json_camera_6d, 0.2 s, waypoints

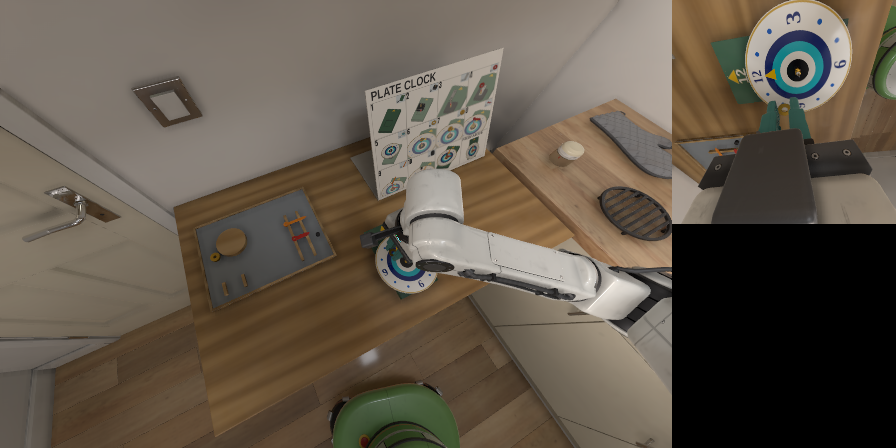R 140 63 530, -1 43 90, 47 80 -38, 17. Base. Head -10 64. Camera 597, 0 -44 -90
{"arm": {"position": [0.140, 0.063, 0.530], "rotation": [0.884, -0.420, 0.206, 0.467, 0.799, -0.379], "gripper": 0.017}, "base": [0.000, 0.000, 0.000], "head": [-0.175, 1.119]}

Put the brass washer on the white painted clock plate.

{"arm": {"position": [0.176, 0.070, 0.531], "rotation": [0.884, -0.420, 0.206, 0.468, 0.797, -0.383], "gripper": 0.000}, "base": [0.000, 0.000, 0.000], "head": [-0.175, 1.118]}
